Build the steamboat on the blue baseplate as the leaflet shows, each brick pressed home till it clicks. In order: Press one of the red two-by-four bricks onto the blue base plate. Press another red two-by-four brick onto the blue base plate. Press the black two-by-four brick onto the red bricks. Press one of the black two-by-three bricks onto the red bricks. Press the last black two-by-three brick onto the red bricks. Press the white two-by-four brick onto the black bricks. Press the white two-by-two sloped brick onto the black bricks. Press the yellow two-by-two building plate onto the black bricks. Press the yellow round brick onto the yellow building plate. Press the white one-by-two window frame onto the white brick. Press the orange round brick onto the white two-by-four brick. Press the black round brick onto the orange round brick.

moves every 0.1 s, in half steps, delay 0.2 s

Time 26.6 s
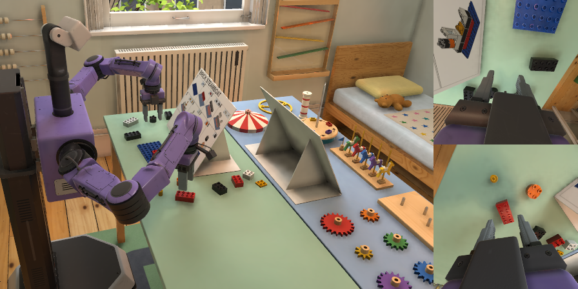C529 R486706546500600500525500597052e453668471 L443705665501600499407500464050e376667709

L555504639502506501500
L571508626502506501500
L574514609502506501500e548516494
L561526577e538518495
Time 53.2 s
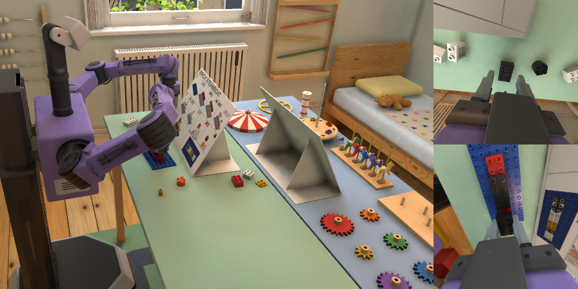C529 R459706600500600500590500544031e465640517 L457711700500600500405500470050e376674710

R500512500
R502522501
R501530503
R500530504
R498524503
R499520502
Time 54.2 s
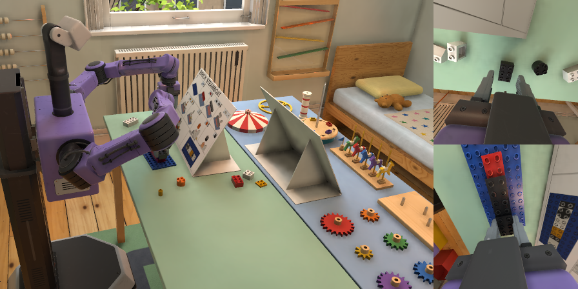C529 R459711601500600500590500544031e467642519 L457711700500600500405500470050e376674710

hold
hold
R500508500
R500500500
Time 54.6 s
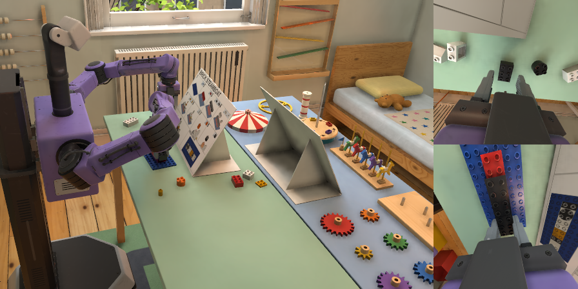C529 R459713601500600500590500544031e468643519 L457711700500600500405500470050e376674710

hold
hold
hold
hold
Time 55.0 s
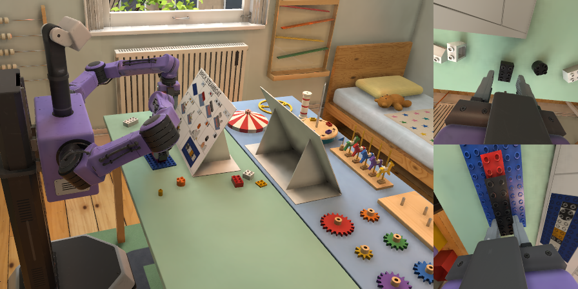C529 R459713601500600500590500544031e467643519 L457711700500600500405500470050e376674710

R500498500500500500513
hold
hold
hold
hold
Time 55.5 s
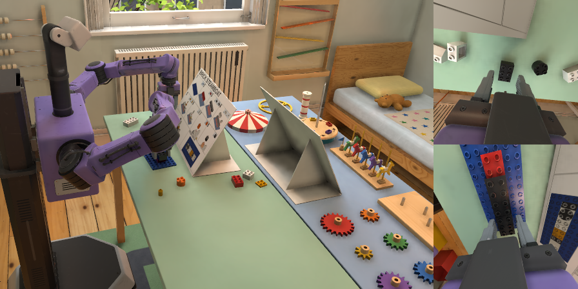C529 R459712601500600500590500544044e467643519 L457711700500600500405500470050e376674710

hold
R500480500
R501458494500502500503
R514442466500512500500
R528442431500526500503e474486423
R546458394500538500500e472502389
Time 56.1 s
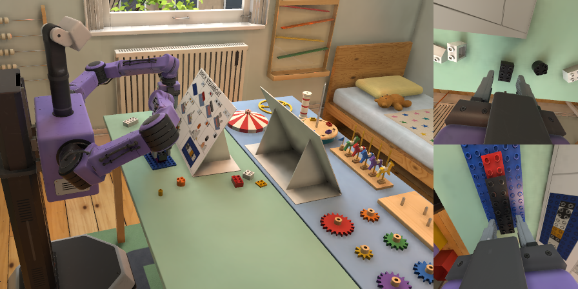C529 R459710601500600500590500544047e467642518 L457711700500600500405500470050e376674710

R558474371500546500500e469518371
R567490360499548502500e465532366
R573496357497550501500e461540373
R579500360497550501500e459548383
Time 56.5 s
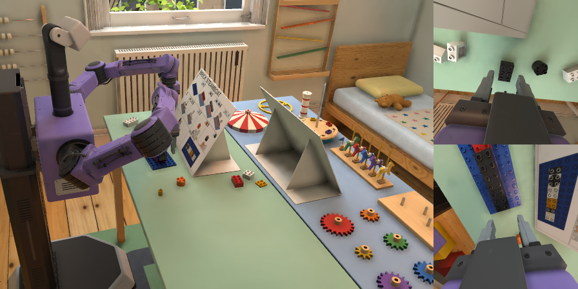C529 R465703589500600501596500529050e463641505 L457711700500600500405500470050e376674710

R588502364497550501500e460552398
R599502373497552501500e466550418
R612502386498552499500e476544440
R628502407498552499500
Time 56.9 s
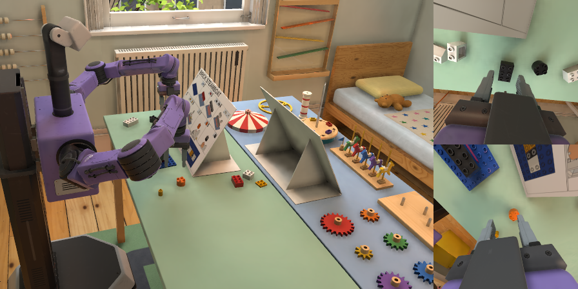C529 R476702568500600501600500504050e457647486 L457711700500600500405500470050e376674710

R641502431498550499500
R651502461497550501500
R657502489497550501500e545482568
R657502516498552499500e557478594
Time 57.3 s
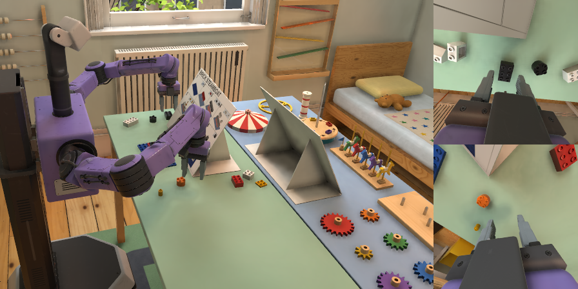C529 R494702553500600501597501477050e454653479 L457711700500600500405500470050e376674710

R656502537499552497500e564482614
R651502555499552497500e566488634
R648502565499550497500e564500652
R640506574499550497500e561518664
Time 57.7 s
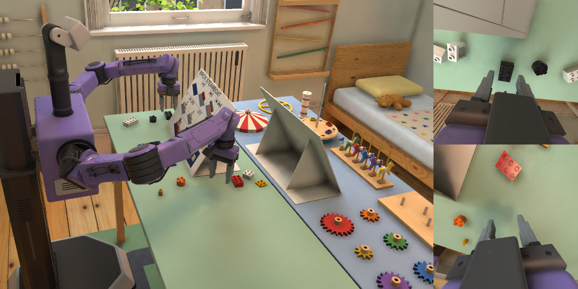C529 R517702553498600500588502453050e462650491 L457711700500600500405500470050e376674710

R633512577499548497500e553542678
R608520569500540496500
R581526555500532496500
R558530540500524496500
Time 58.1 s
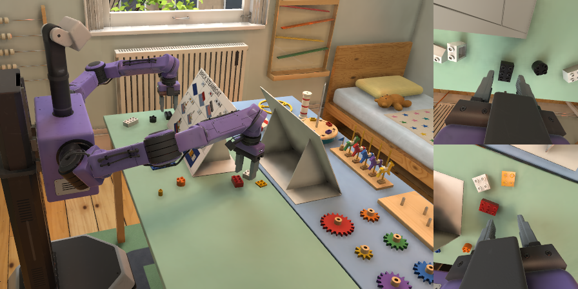C529 R539703563498600500573501432050e471651515 L457711700500600500405500470050e376674710

R548530532500520496500
R540534527499518497500
R529544522499516497500
R517550515498512499500
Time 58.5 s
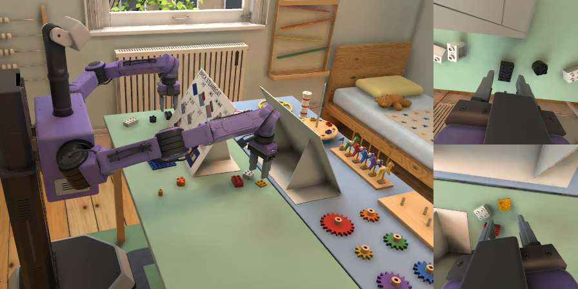C529 R550706570499600500562501421050e475660534 L457711700500600500405500470050e376674710

R507540507500508500500e497532520
R503524502
hold
hold
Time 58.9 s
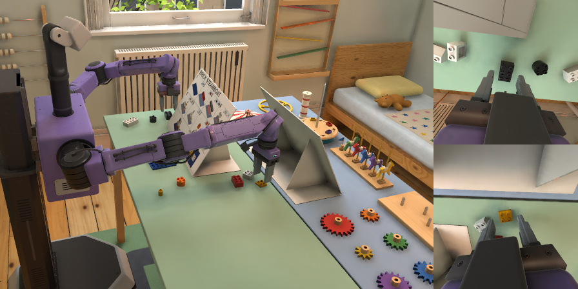C529 R553713573500600500556500417050e475670546 L457711700500600500405500470050e376674710

hold
hold
hold
L500502500
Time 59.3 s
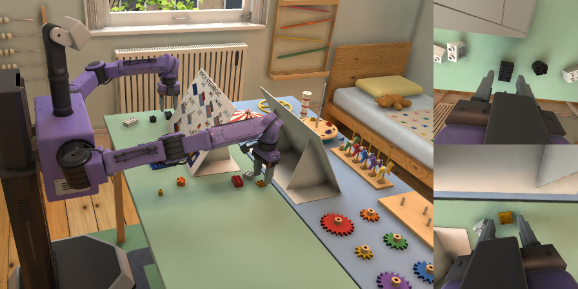C529 R554714573500600500555501417050e475670546 L457711700500600500405500470050e376674710

L501518498
L501534498
L499546497
L499548497
L498536499
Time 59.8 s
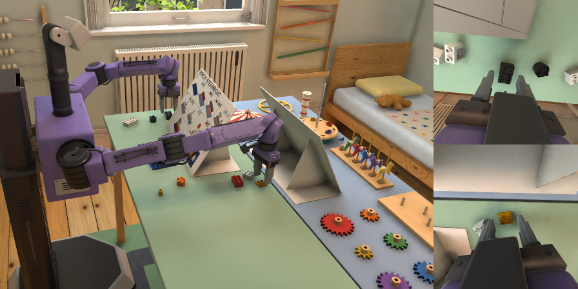C529 R554714573500600500555501417050e475670546 L457713699500600500405500470050e376675710

L500520500
hold
hold
hold
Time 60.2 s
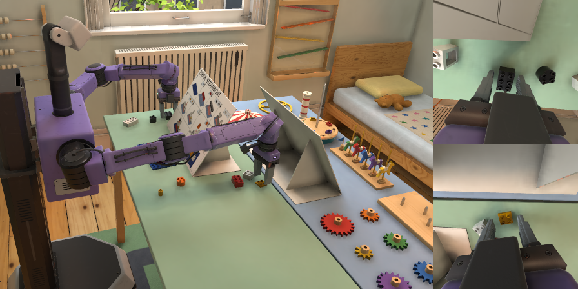C529 R554714573500600500555500417050e475670546 L457719699500600500405500470050e375677711

L500500500500500500460
L500500500500500500460
L500500500500500500460
L500500500500500500490
L500500500500500500490
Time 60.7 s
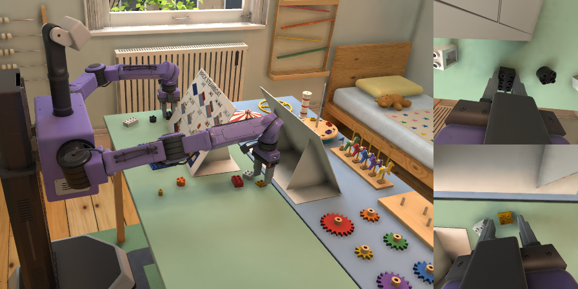C529 R554714573500600500555500417050e475670546 L457719699500600500405500470031e375677711

L500500500500500500490
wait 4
L499480497
L499458494500498500500
L490428478500496500500
L480408457
L466406430500494500500
L455416405502494501500e490460494
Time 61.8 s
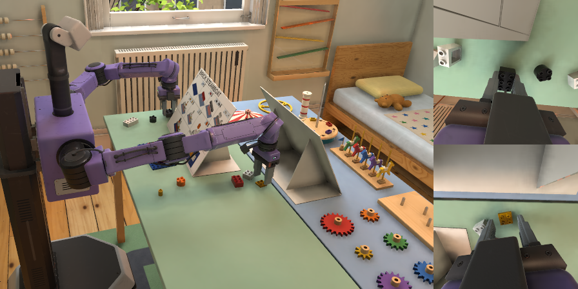C529 R554714573500600500555500417050e475670546 L457714699500600500405500469031e375675710

Re499498497 L449440384501492503500e493466496
L447462372499492502500e497470493
Re501494491 L453480363499492502500e510474492
Re500498496 L459492357499494502500
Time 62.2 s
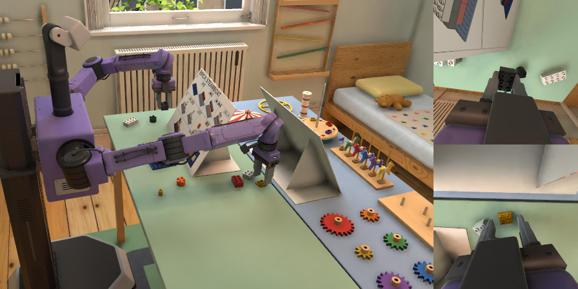C529 R554714573500600500555501417050e475671547 L452701687501600501406501466031e374669710

L468498354499494502500
L479500351499494502500
L490502348497492501500
L499502349497492501500e583462457
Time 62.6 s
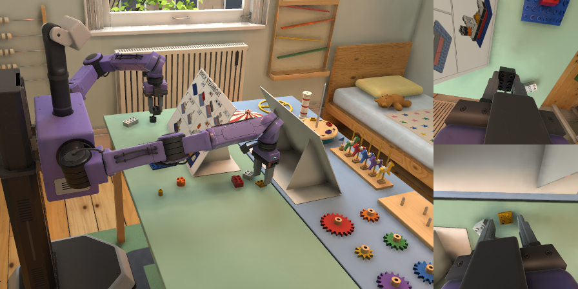C529 R554714573500600500555500417050e475670546 L445699666500600501407501462031e376664709

Re500498496 L505502355497492501500e588464448
L509504363e588468444
Re501496491 L510510384498494499500e577476447
Re501496491 L510518407e562488456
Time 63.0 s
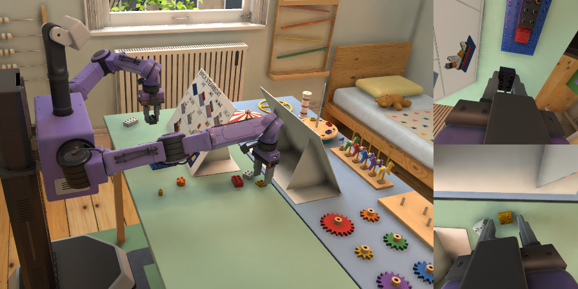C529 R554714573500600500555501417050e475670547 L445699644500600501409500459031e387658703

L509528440e544502471
Re501494491 L507532466e527512486
Re501494491 L502532485e514516497
Re502494489 L500526496e506516501
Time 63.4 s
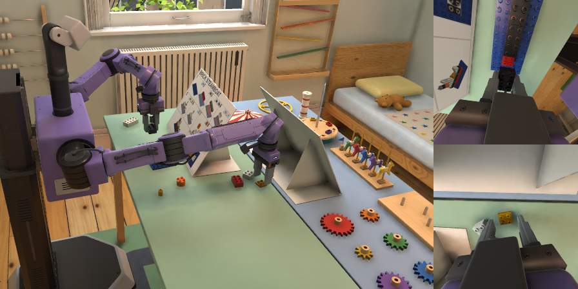C529 R554714573500600500555501417050e475670547 L446701628500600501410500456031e398655696

Re499494490 L498518499
hold
hold
hold
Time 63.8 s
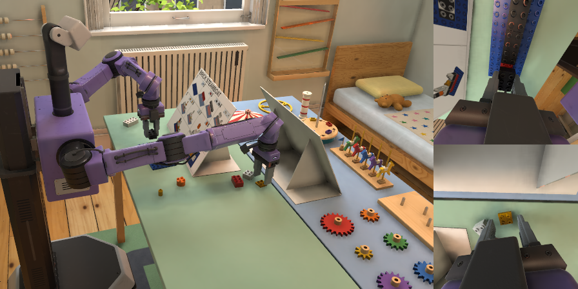C529 R554714573500600500555500417050e475670547 L447705627500600500410500456031e400657696

hold
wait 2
L500512500
L500522500
L501530498
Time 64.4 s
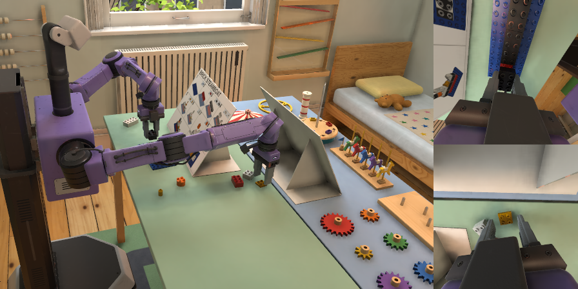C529 R554714573500600500555500417050e475670546 L447706627500600500410500456031e400658696

L502530497
L502524497
L502518497
L501516498
